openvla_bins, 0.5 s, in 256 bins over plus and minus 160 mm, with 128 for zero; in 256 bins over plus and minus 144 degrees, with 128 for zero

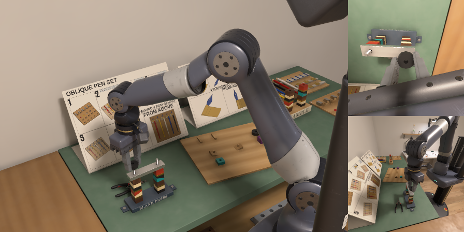R -122 141 1148, 5 85 52, -63 43 -65, 30. Base. Camera 876, -4 -85 -52

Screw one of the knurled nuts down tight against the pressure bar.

129 138 134 128 128 128 3 128 128 128
